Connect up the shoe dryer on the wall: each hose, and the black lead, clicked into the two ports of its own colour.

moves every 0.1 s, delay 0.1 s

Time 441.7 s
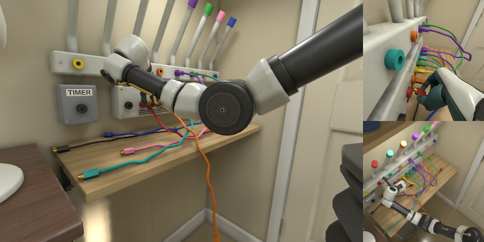C512 R471514410469586540579501561004t516533624i516558625m507545563r490543557l478542551e524503329

R500500499492492495500
hold
Rt503530487i506470485
hold
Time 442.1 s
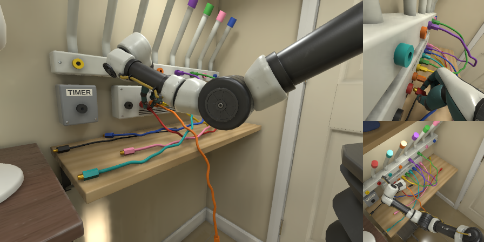C512 R470515410470590531575502566004t515533624i516558625m507545563r489543556l478542551e524501330

hold
hold
R501497500496497500500
R501496501492494500500
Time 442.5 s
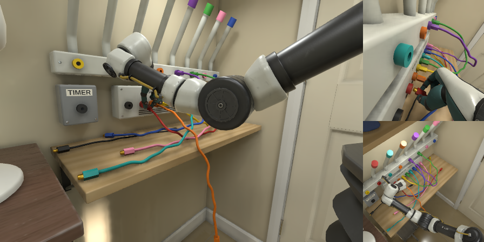C512 R470515410469591529574504567004t515533624i516558625m507545563r489543556l478542551e524501330

R501494501490492500500t503529488
R500495500491493500500
R500496500
R499497500t502530487
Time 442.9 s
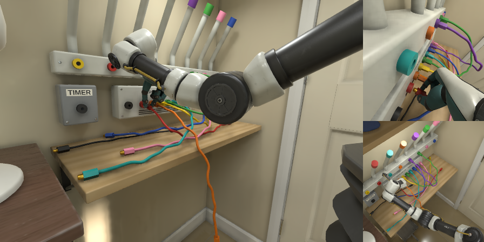C512 R470514410467593517569511572004t515533624i516558625m507545563r489543556l478542551e524499334

R498498500499500499500
R498497501
R498497502
R498497502
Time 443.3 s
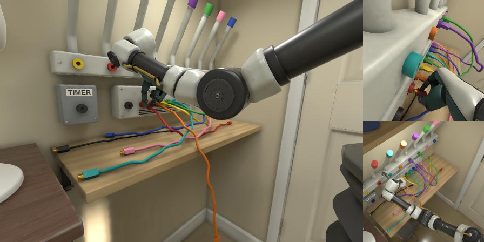C512 R469514411468593517569511572003t512533624i516558625m507545563r489543556l478542551e523497334

hold
hold
hold
R500498499500501500500
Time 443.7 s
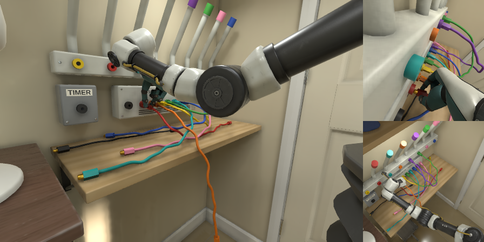C512 R469514412468593517569511572003t510534623i516558625m507545563r489543556l478542551e523496335

R500498499500503500500
R501497499500505500500
R500497499500505500500t507528488i506469484
R500498500500504500500
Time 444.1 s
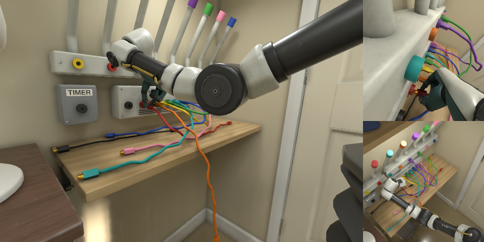C512 R469514412469593518572511568003t510534623i516558625m507545563r489543556l478542551e522495335

R499498501
hold
hold
hold
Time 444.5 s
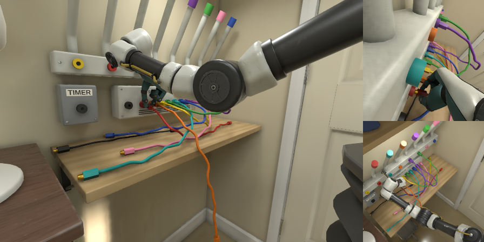C512 R469514412470593518574511567003t510534623i516558625m507545563r489543556l478542551e521494335

R498497499501502500500t508527489i505471486
R497497499501503500500t508526490i505472487
R496497498501504501500
R496496498502504502500t508524491i505473487
R496496499502504502500i505473487
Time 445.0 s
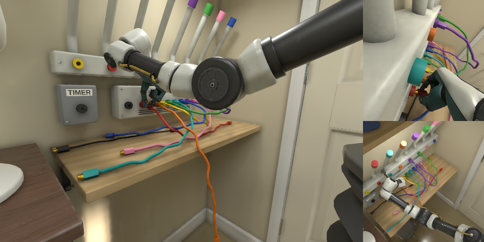C512 R469514412470593521577510563003t510534623i516559626m507545563r489543556l478542551e520493334

R496496499502503502500
Rt508523491
Ri505474488
R498497500501500501500
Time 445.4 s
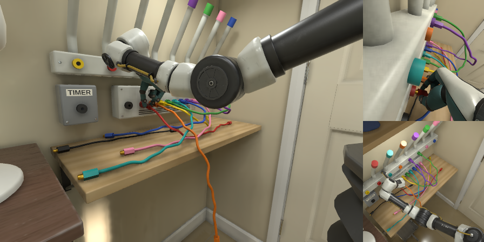C512 R469514412470592523579510561003t510534623i516559626m507545563r489543556l478542551e520492334

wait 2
R498496499501500501500t509521493i505475489
R498496499501501501500t508519494i504477490
R498496498503502502500t508518494
R498495498504503504500i504478491
